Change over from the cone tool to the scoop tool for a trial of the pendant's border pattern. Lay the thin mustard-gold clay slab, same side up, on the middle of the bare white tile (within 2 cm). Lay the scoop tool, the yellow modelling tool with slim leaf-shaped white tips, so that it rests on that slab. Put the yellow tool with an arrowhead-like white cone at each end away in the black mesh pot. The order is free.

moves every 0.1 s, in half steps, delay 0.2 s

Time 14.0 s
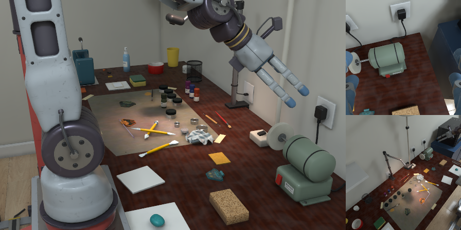C523 R566577465571569511511504401126t518426647i518574647m482574647r482426647e440493434

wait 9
R500502502
R508512517501502506500t500504500i500496500m500496500r500504500
R515524533505504513500t500507500i500493500m500493500r500507500
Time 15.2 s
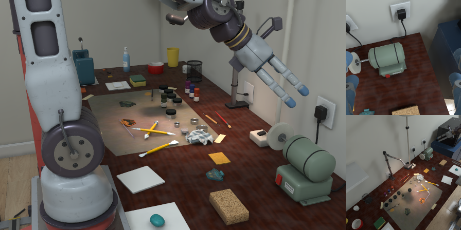C523 R566577465571569511511504401126t518426647i518574647m482574647r482426647e440493434

R526538554507506521500t500510500i500490500m500490500r500510500
R533546568510508527500t500510500i500490500m500490500r500510500
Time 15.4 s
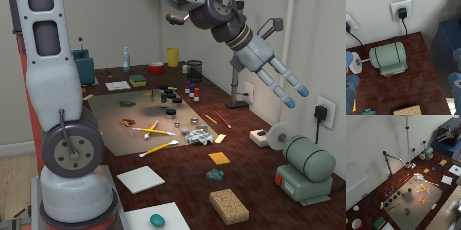C523 R567580468568572511510506401124t518430647i518570647m482570647r482430647e444493435

R538556580511510530500t500509500i500489500m500489500r500511500
R538556582511512530500t500507500i500489500m500489500r500511500
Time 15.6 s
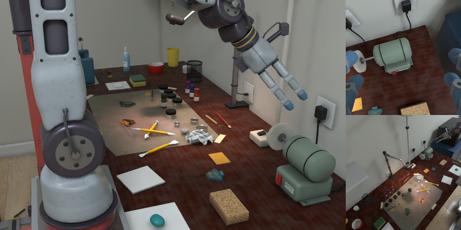C523 R570584475562578511506510401111t518436647i518563647m482563647r482437647e453493438

R538558582511514530500t500505500i500489500m500489500r500511500
R538558580511514530500t500505500i500489500m500489500r500511500
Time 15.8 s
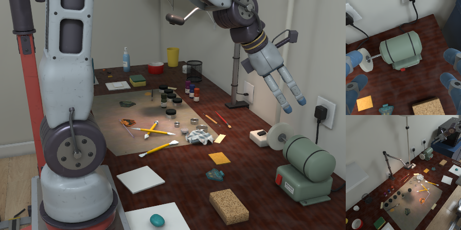C523 R574590484554584512500514401099t518442647i518557647m482557647r482443647e464494443

R538556580510514528500t500506499i500489498m500489498r500511498
R535552574510512527500t500507500i500489494m500489494r500511494
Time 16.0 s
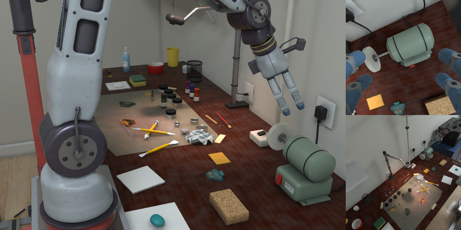C523 R578596492545589512493517402090t518444647i518551647m482551647r482449647e474497449

R528542562509510521500t500508500i500489490m500489490r500511490
R520530543507508515500t500509498i500495494m500495494r500505494
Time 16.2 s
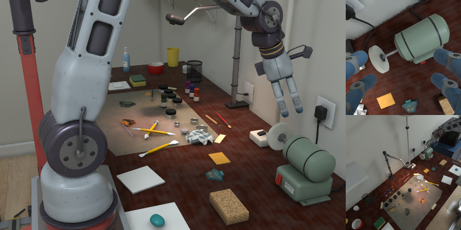C523 R581602500537592513487519403078t518449646i518543645m482543645r482457645e484501454

R511516522t500509494i500496493m500496493r500504493
Rt500509491
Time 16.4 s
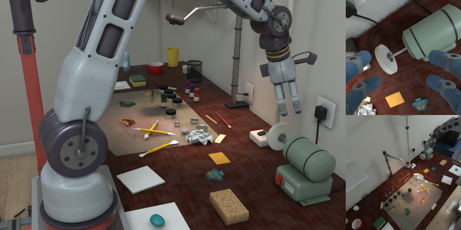C523 R583605505532594515483521404067t518454646i518537639m482537639r482463639e489503457

R500500500500500500500t500505494
R500500500t500504494i500500499m500500499r500500499
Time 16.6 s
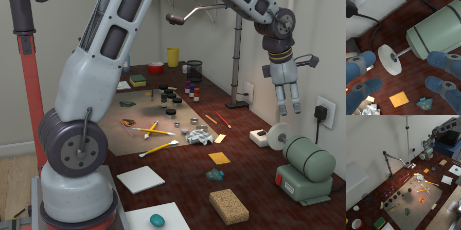C523 R584606506531594515482521404059t518460642i518536636m482536636r482464636e490504458

Rt500502501i500495499m500495499r500505499
Rt500499500i500500501m500500501r500500501
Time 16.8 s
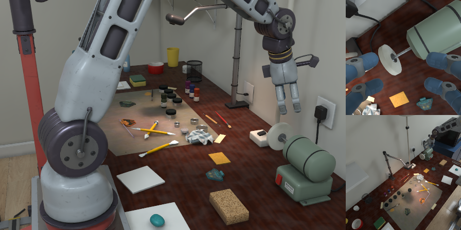C523 R584606506531594515482521404056t518463638i518535635m482535635r482465635e490504458

Rt500500498i500501500m500501500r500499500 B500502499
Rt500501497 B500507497
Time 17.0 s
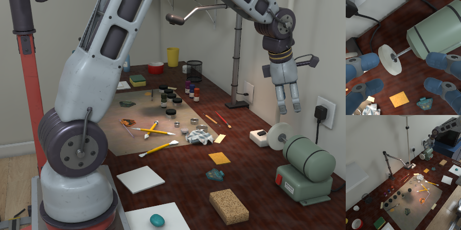C523 R584606506531594515482521404053t518463639i518533635m482533635r482467635e490504458

B500512494
B500517491
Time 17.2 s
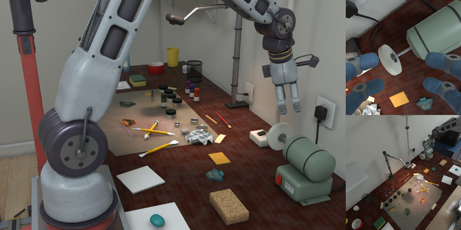C523 R584606506531594515482521404055t518464636i518535635m482535635r482465635e490504459

B500522488
B499528486
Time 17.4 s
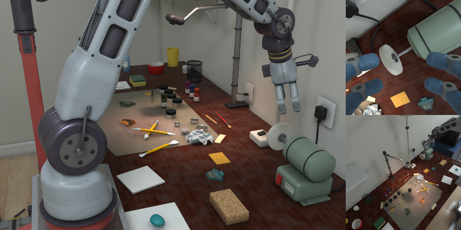C523 R584606506531594515481521404055t518464636i518536635m482536635r482464635e490504460

B499533483
B499537481
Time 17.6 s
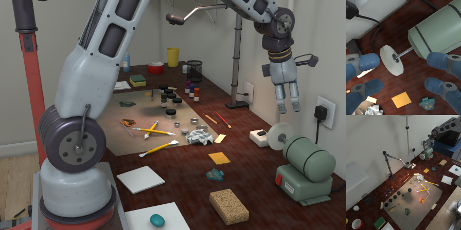C523 R584606507531594514479521404055t518464636i518536635m482536635r482464635e489504461

B498541479
B497546477
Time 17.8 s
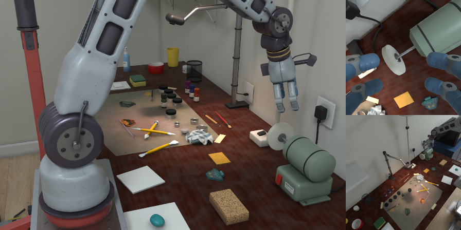C523 R584606509532594513476521405055t518464636i518536635m482536635r482464635e488504467

B496551475
B494555472
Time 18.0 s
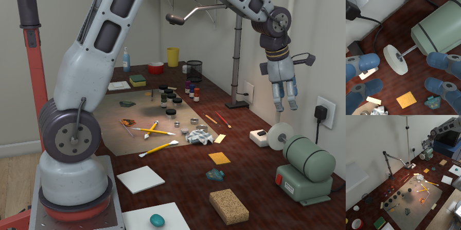C523 R583606511532594512473521406055t518464636i518536635m482536635r482464635e486504472

B493558471
B492561469
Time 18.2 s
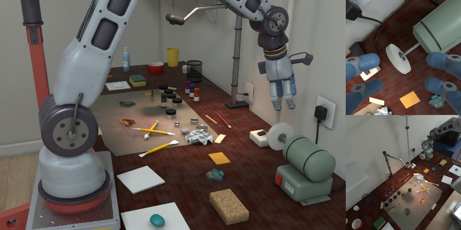C523 R582606513532594511470521407055t518464636i518536635m482536635r482464635e483504478

B490565468
B488568466
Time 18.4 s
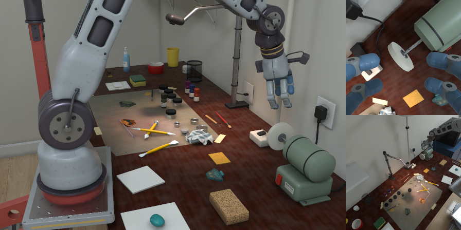C523 R581606515533594510466521408055t518464636i518536635m482536635r482464635e481504485

B485570465
B483572464
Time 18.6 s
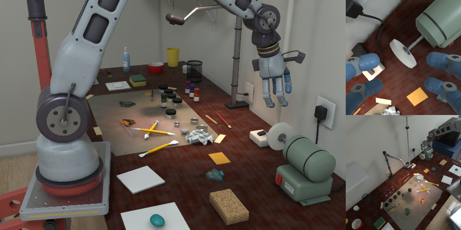C523 R579606518533594508461521410055t518464636i518536635m482536635r482464635e477504492

B481574463
B479575462
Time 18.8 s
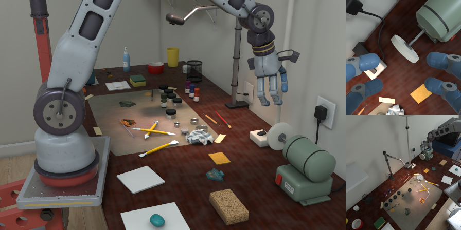C523 R576606520534594506457521412055t518464636i518536635m482536635r482464635e473504500

B477575462
B474575462
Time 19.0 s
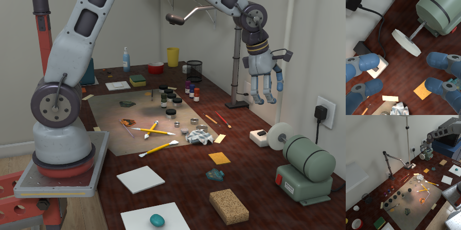C523 R572606523534594504452521415055t518464636i518536635m482536635r482464635e468504508

B472574462
B470573461
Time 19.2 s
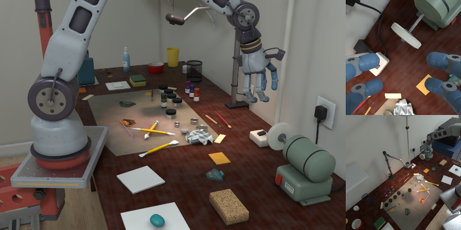C523 R568606526534594503448521418055t518464636i518536635m482536635r482464635e463504517

B468572461
B467571462
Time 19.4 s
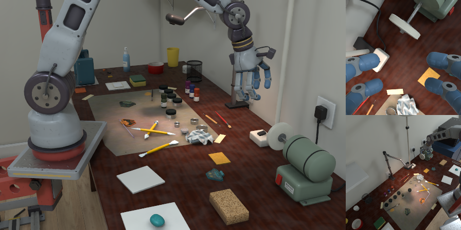C523 R563606529534594501443521421055t518464636i518536635m482536635r482464635e458504526

B466568463
B464565464
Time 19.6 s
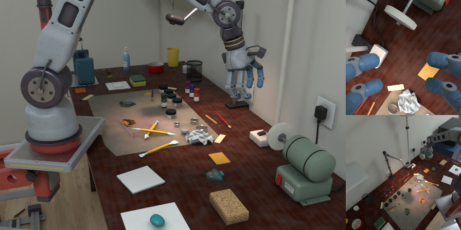C523 R557606532534594499439521424055t518464636i518536635m482536635r482464635e452504534

B464562465
B464559466
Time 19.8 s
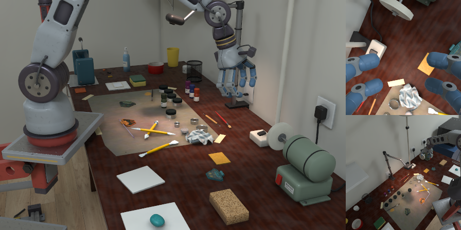C523 R551606534534594497435521427055t518464636i518536635m482536635r482464635e446504542

B464556467
B465552469
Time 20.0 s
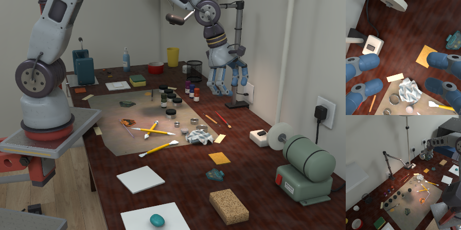C523 R545606537534594495431521430055t518464636i518536635m482536635r482464635e441504550

B466548471
B467544472
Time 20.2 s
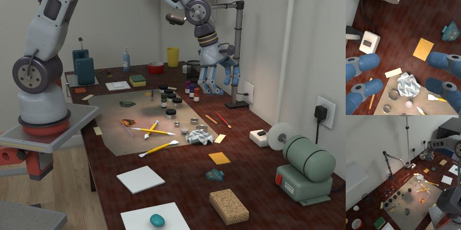C523 R538606540534594494428521433055t518464636i518536635m482536635r482464635e435504557

B468541474
B470537476
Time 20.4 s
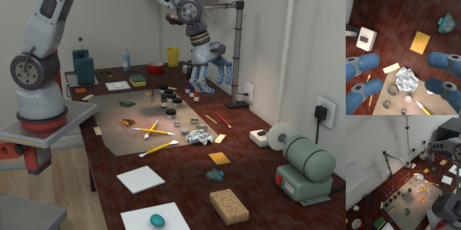C523 R533606541533594492426521436055t518464636i518536635m482536635r482464635e430504563

B472532478
B475528480
